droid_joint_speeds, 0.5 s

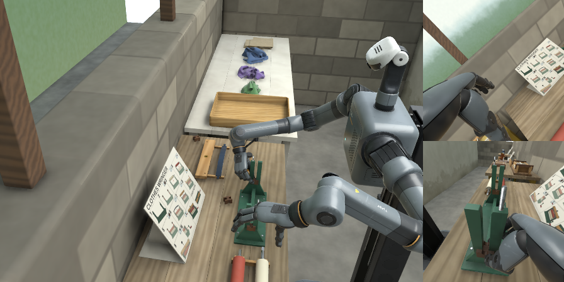R joints 27 37 -29 75 86 -90 -48, 475 -212 98, -51 0 -86, 19 98 -11, 11, tips 16 27 123, 25 63 125, 6 45 63, -14 43 56. L joints -40 68 59 123 97 -61 -10, 433 499 473, 28 -6 -96, -93 24 -29, 96, tips 17 13 122, 29 -106 123, 6 -107 125, -18 -107 121. Torso joints 791. Base. Camera 455 1258 1225, 12 -84 -53, -99 -16 2

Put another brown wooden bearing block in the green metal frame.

[0.01, -0.01, -0.01, -0.03, 0.00, 0.01, -0.02, 0.85, -0.009, -0.042, 0.010, 0.002, 0.039, 0.012, 0.000, 0.000, 0.000, 0.000, 0.000, 0.000, 0.00, 0.00, 0.00, 0.00, 0.00, 0.00, 0.00, 0.00, 0.000, 0.000, 0.000, 0.000, 0.000, 0.000, 0.000, 0.000, 0.000, 0.000, 0.000, 0.000, 0.000, 0.000, 0.000, 0.000]
